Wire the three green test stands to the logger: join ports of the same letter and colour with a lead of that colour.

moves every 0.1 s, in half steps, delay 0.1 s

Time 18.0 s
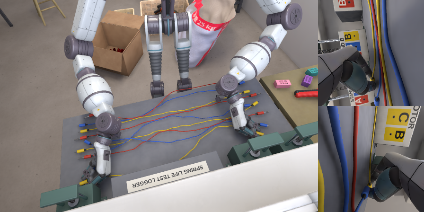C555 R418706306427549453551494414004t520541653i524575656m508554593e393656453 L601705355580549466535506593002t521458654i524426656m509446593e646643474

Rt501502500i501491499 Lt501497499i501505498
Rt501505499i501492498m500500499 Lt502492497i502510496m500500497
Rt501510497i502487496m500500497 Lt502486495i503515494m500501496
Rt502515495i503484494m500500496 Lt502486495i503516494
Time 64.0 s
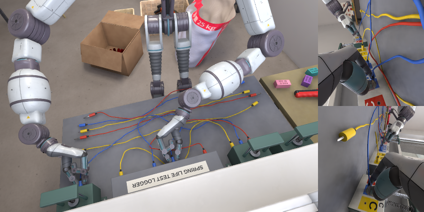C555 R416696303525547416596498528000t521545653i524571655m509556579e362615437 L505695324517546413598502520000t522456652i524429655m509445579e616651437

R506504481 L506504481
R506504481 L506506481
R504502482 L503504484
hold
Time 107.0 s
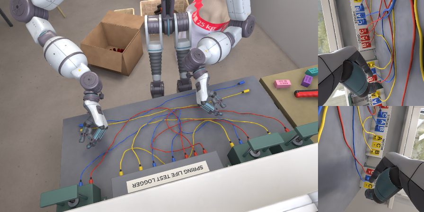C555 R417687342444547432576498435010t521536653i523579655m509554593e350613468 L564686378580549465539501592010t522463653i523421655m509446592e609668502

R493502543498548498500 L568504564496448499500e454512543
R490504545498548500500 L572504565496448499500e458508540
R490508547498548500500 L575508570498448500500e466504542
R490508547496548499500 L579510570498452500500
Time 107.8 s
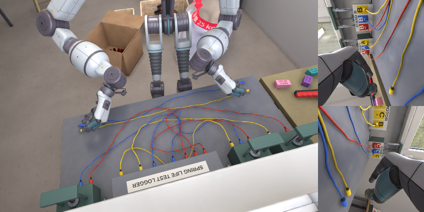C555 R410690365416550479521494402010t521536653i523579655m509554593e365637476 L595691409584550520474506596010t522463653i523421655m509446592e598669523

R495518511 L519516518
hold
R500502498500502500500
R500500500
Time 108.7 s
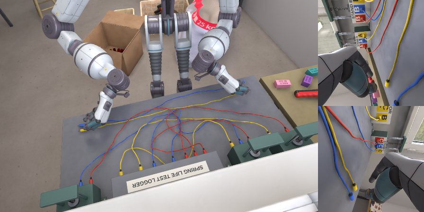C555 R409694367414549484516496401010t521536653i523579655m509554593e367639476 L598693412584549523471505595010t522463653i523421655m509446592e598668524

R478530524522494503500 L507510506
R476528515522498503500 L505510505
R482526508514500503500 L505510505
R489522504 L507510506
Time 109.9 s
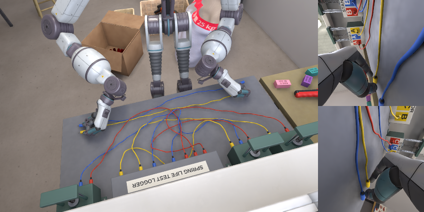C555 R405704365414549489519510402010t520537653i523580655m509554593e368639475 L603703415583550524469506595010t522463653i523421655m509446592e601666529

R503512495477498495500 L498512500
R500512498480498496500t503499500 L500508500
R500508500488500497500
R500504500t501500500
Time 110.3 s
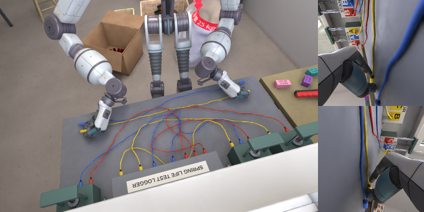C555 R405706364415549481518495402010t520537653i523579655m509554593e369642478 L603705415583550524469506595010t520463653i523421655m509446592e600666529

Lt502500500
Lt503500500
Rt502501500i500499500 Lt502499500i500502500
Rt502504500i501496500 L500502500t502496500i501505500
L498502500
Rt502505500i501495500 Lt502496500i501506500
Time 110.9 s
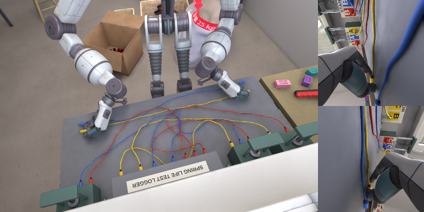C555 R405706364415549481518494402009t520537653i523579655m509554593e370642478 L603705415583550524469506595008t520462653i523422655m509446592e600667529

Rt502504500i501494500 Lt502496500i501507499
Rt501504500i501494500 Lt501496500i501508499
Rt501504500i501493499 Lt501496500i501508499
Rt501504500i501492499 Lt501496500
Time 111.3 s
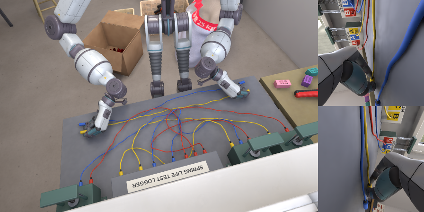C555 R405706364415549481518494402004t520541653i523576656m509554593e370642478 L603705415584550524469507595003t520459653i524425656m509446592e600667529

Rt501504500i501491499 Lt501500500i501504499
Rt501501500i501496499 Lt501495498i501509497m500500499
Rt501506498i501491497m500500498 Lt502490496i502514495m500501496
Rt502511496i503486495m500499496 Lt502487496i503517494
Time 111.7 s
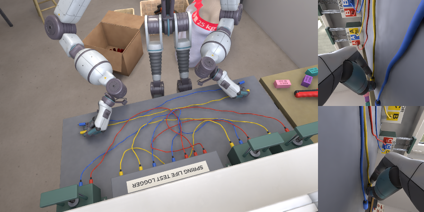C555 R405706364415549481518494402001t521543654i524574656m509554593e370642478 L603705415584550523469507595000t521457653i524426656m509446592e600667529

Rt502514495i503483494 Lm500500496
Rm500500496 Lm500500496
Ri503483494m500500496 Lm500500496
Rm500500496 Lm500500496
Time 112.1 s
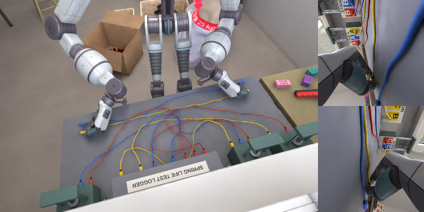C555 R405706363415549481518494402000t521545652i524574656m509554588e370642478 L603705415584550523469507595000t521456652i524427655m509446586e600667529

R500502502m500500496 Lm500500496
Rm500500496
R500500500 L500500500m500500496
R500490498m500500496e493492492 L499486496e506500491
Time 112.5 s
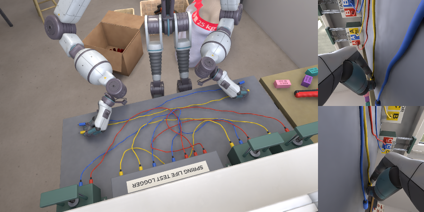C555 R405706364415549481518494402000t521545652i524573655m509554583e369642478 L603705415584550523469507595000t521456652i524427655m509446582e600667529

R501478494500498500500 L495468487
R503466486500494500500t501511497i502486496m500501497 L483452468t501492498i501510497m500498498
R504464482502488500500t501507498i501491497 L465448453500502500500t501495499i501507498
R503462476500480500500t501505499i501492498m500502499 L442450438500512500500m500499500
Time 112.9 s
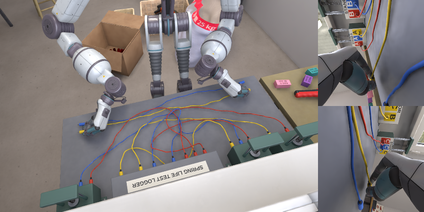C555 R405702362416549479521494402000t521544653i524573655m509554580e367639476 L601699411583550523469506595000t521457653i524428655m509446579e600668525

R500464473500472498500t501506499 L421460430502520500500e475522435
R501468469500468498500t501507498 L408470427502526498500e476520433
R499472467500464498500t501509497i502490497 L401478427500532498500e476516440
R499478467500462498500t501511497i502489497 L396486432500536500500t502492498i501508498e481512449
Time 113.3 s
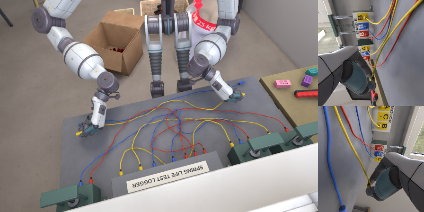C555 R406693356421549464538494408001t521543653i524572655m509556579e360629475 L586690396586550513482506598001t521457653i524428655m509445579e594673511

R497480467500462498500t501512497i502487496 L393488436500540500500t502491497i502509497e486510452
R495484466500462498500t501513496i502486495 L390492439502542500500t502490497i502511497e491506455
R495490466500462498500t502515496i502485495 L390498441502544500500t502489497i502512496e495504456
R494490464500460500500 L390498441500546502500t502487496i502513495e502502455
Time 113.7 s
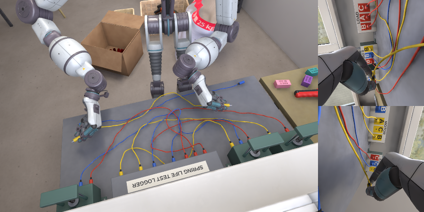C555 R407689347436550442564494424000t521544653i524572655m509556579e350613473 L560687379586549486514505599000t521457653i525428655m509445579e589675497

R493496466500460498500 L391502445502548502500i502514495m500500499e506502454
R492492463500462498500 L391500445502550502500t502486496e509498451
R492494463500462498500 L389502445502550502500e510496447
R492496463500460498500 L391504445502550500500e511494441
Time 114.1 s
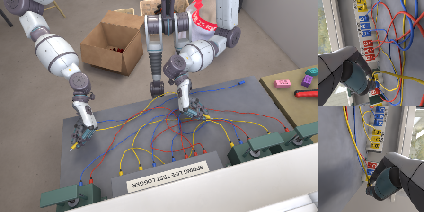C555 R407687339452550428581494442000t521544653i524572655m509556579e346606472 L539686367578549461543504590000t521457653i525429655m509445579e589676489

R492502463500460498500 L391508445502550500500e512492435
R492502459500460498500 L391506445502550502500e509490430
R492506459502460500500 L391508445502548502500e506488426
R488510461502462500500 L391510445502546502500e499484420
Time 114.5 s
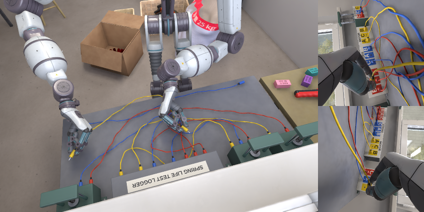C555 R406687330478550416595493471000t521544653i524572656m509556579e350613475 L511687352557548434574503567000t521457653i525429655m509445578e589674471

R486510460500464500500 L392510444502544502500e494480415
R487512458500464498500 L392512444502540502500e487478411
R489514455502464498500 L392514442503538503500
R490516453502466500500 L392516440503534503500
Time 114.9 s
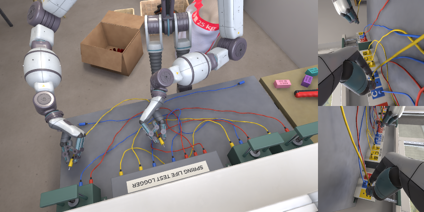C555 R404689321502549413600493498000t521544653i524572656m509556579e361630470 L487689340536548420591503542000t521457653i525429655m509445578e585670452

R492518453500468500500 L397518439502530502500
R497522458500472500500 L410522443502522502500
R499520459502478500500 L430522446502512500500
R504516462502488500500 L458520448502506502500
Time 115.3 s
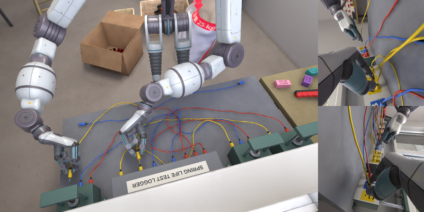C555 R404693312520549415598493519000t521544653i524572656m509556579e367634458 L467692328522549415596502526000t521457653i525429655m509445578e577666440

R507512469 L483520455
R504508482t501512496i502487495m500500499 L498514473
Rt501507498i502491497
Rt501506498i501493498 Lt503489497i501511497
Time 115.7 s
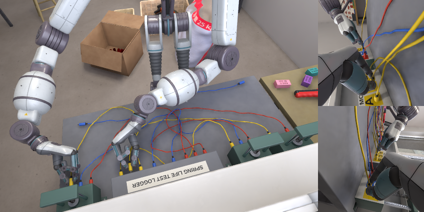C555 R405696305525549417597493524000t521544653i524572655m509556579e372635448 L461695319519549415597503524000t521457653i525429655m509445578e570664434

Rm500500501 Lt503493498i500507498
Lt502494498i500506498
Lm500500501
hold
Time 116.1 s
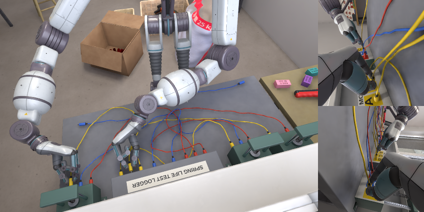C555 R405696306524550417597493524000t521543653i524573656m509556579e371635448 L461695319519549415597503524000t522457653i524428655m509445578e570663434

hold
R498504498498504500500 L500500498500502500500
R497506495498506500500 L501502494
R500504492 L502502490
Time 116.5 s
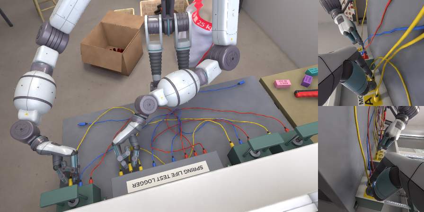C555 R405697305523549416597493522000t521543653i524573656m509556579e372636449 L461695318518549415597503523001t522457653i524428655m509445579e571663434

R501498488 L503500488
R503500486 L503500488
R504502491 L503502488
R504500493 L502500490
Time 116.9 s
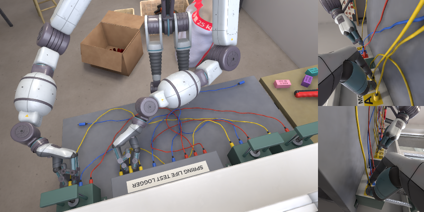C555 R405697303522549416597493522000t521543653i524573656m509556579e373636447 L462696316518549415597503523001t522457653i524428655m509445579e570662432

R501498494 L502500492
R501500496 Li501507498
Lt500492498i501508498
L503500497t501490497i502510497
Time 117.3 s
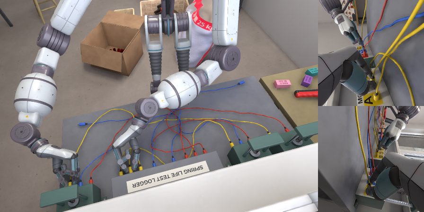C555 R405697302522549416597493521000t521543653i524573655m509556579e373636446 L462695315518549415597503523000t522457653i524428655m509445579e570662432

Rt501508498i502491497 Lt501489497i502511496
Rt501511497i502488496 Lt502484495i503516494
R501500494t502518494i503481493m500500501 L503502495t502475491i504525490m500500501
R502500492t501515495i502485495m500499500 L504500493t503471489i505528488
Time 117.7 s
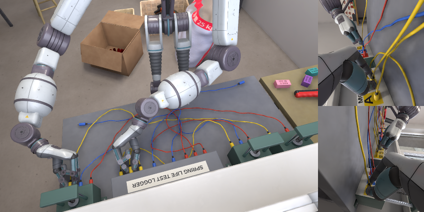C555 R405696302522549416597493521000t521544653i524572655m509556579e373636446 L462695315518549415597503523000t522456652i524429655m509445579e570662431

R502500492t502517494i503483494 L504500491m500499500
R502502492t502520493i504480493m500500499 L504502491i505528488
R502502492t502523492i504477491 L504502493m500500499
R501502494t503525490i504474489 L504500493
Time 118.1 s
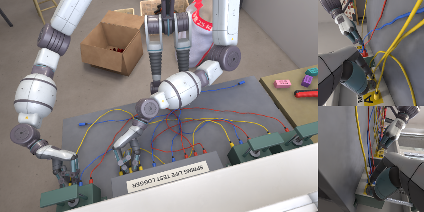C555 R406696301522549416597493522000t521545653i525572655m509556579e374636445 L462695314518550415597503523000t521456652i526429655m509444579e570662431

R502500492t503528489i504471487 L504500491
R502502490t504529488i505470487 L503502488
R503502488 L503502484
R503502484 L504502482
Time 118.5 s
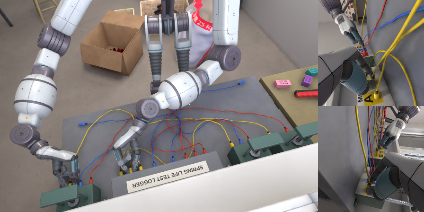C555 R406696301522549416597493522000t521545653i525572655m509556579e374636444 L462695314518550415597503523000t521455652i527429655m509444579e570661431

R502502482 L506504481
R502504480 L507504479
R505504479 L505506479
R504504480 L506504481
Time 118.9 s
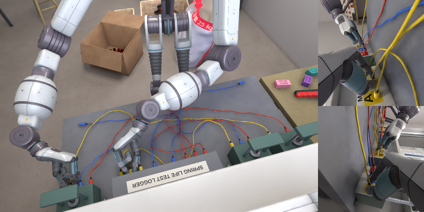C555 R406696299522549416597493522000t521545652i525572655m509556579e375636442 L463695313518550415597503523000t521455652i527429655m509444579e570661430

hold
Lt505473489i503529487
hold
hold
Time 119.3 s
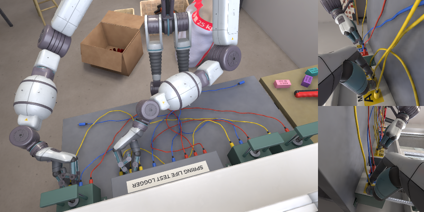C555 R406696299523549416597493522000t521545652i525572655m509556579e375636442 L463695313518550415597503523000t521455652i526429655m509444579e570661429

R502502490t502520493i503478492 L502504490t503481493i503521491
R500502498t501506498i501493498 L501502496t501494498i501506498
R500502498t500499500i500501500 L500500498t501500500i501500500
R500500498 L504500499t500501500i500499500
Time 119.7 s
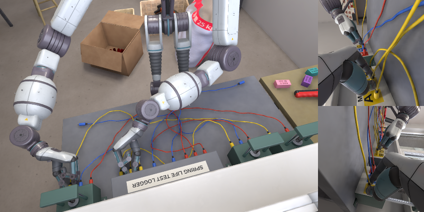C555 R406696299522549416597493522000t521543653i525572655m509556579e375636443 L463695313518550415597503523000t521456652i526427655m509444579e570661430

R501492506i500501500 L510490510
R500484518500502500500t500500499i500501500 L521482527t500501500i500500499e533502509
R498476536500506500500t500498500i500503500 L538476549498498500500t500503500i500500499e552508524
R501474551500512500500t500494500i499506500m500500502 L557478566500494498500t500506500i499499498m500501505e562518544
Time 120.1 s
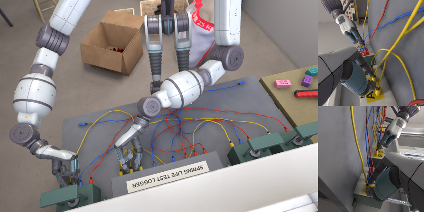C555 R406694301521549416598493520002t521543652i525574655m509556579e373635445 L465692316518549415597503523004t521457652i525421656m509444579e574661431

R503478560500522500500t500495501m500500507 L577484580500486498500t500505501m500502508e558530572
R507480561498530500500 L586480584498476500500i498497500m500502509e547534592
R507484561498534500500m500499505 L593484588498468500500m499500508e534536606
R507490561498536500500m500500503 L595490588498464500500m499499506
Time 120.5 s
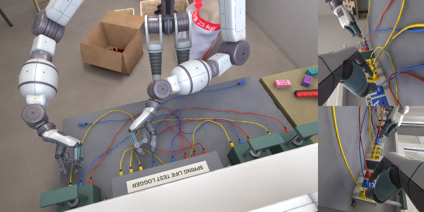C555 R406690316502550413600493498010t521537653i524580655m509555586e361630468 L485688336531550419593503537009t521462653i523420655m509447588e588668450

R508492557498538500500m500498505 L598492587498460500500t501501500m500500503
R511492554498538500500m500498505 L598492585498456500500m500500502
R508490547498538500500m500499504 L593494582498454498500e492524601
R503494544498536500500m499501503e452394469 L588496576498454498500m500499501e487518589
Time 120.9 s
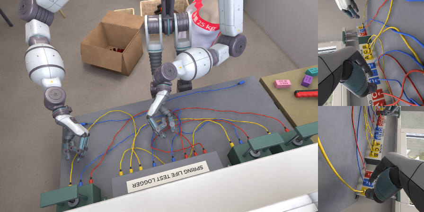C555 R407688328478549416595493471009t521537653i524580655m509553591e349611472 L506687355553550431578504562010t521463653i523420655m509446592e590674473

R499498543500536502500e476436480 L590498573498452498500e483514588
R504502548500538502500e492474492 L596498578498448500500e479512587
R506498548500540502500 L601496583498444500500e478508583
R508500547500540500500 L602498584498444498500
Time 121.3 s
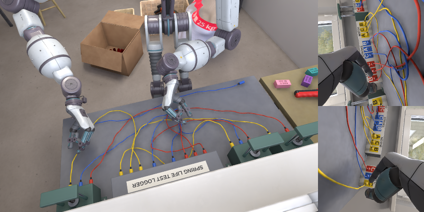C555 R406688338455549425583493445010t521537653i524580655m508554593e345602470 L528687372573550454551505586010t521463653i523420655m509445593e587676492

R507498542500540500500 L601498579498446498500
R507502544500540502500 L604502578498446498500
R507502544500542502500 L606502578498446498500e489496559
R509502545500542502500 L605504580500448498500e494494554
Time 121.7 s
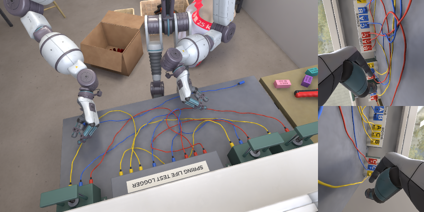C555 R406688349436550442564493423010t521537653i524580655m508554593e348609471 L550687390585549484515505599010t521463653i523420655m509445593e585676507

R509500545500540502500 L606504578500450498500e498492555
R508502547500540502500 L608506579500452498500e502490556
R506506546500540502500 L606506578498456498500e481488578
R506508548500538502500 L606508578500460498500e478484583
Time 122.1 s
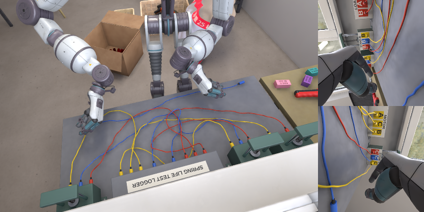C555 R407689361422550463539494408010t521537653i524580655m508554593e354621473 L573688408586550513482505598010t521463653i523420655m509445593e585673521

R504508546498534502500 L598510575500466500500e486480575
R505510544498530502500 L588510564498472498500e485480570
R506518536500524502500 L570516552500480498500e481482559
R504520528500518502500 L551518540500486498500
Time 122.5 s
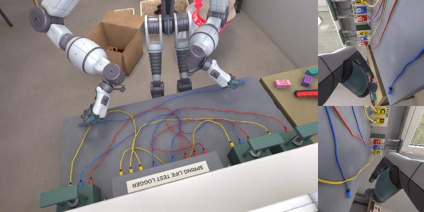C555 R408691372416550481519494402010t521537653i524580655m508554593e361631476 L592691423581550530462505592010t522463653i523420655m509445593e581669535

R501516515500512502500 L529514525
hold
L502500500
hold
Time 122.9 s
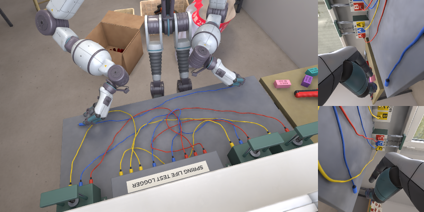C555 R408693374414549485514494401010t521537653i524580655m508554593e363634476 L596693426581549533459506591010t522463653i523420655m509445593e582668538

R500502500
R490512500500506500500 L507512506500498500500
R478530499500512500500 L517528514500496502500
R472538498500512498500 L523536517
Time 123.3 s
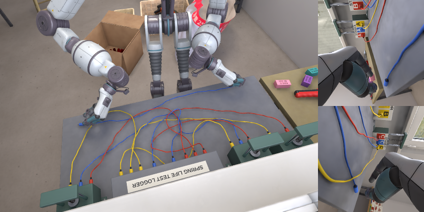C555 R405696374414549489510494401010t521537653i524580655m508554593e365636477 L597695427580550534458506591010t522463653i523420655m509445593e582667540

R472536498 L522536513
R480530500 L516532510
R489528502 L511528506
R494522499 L505522503
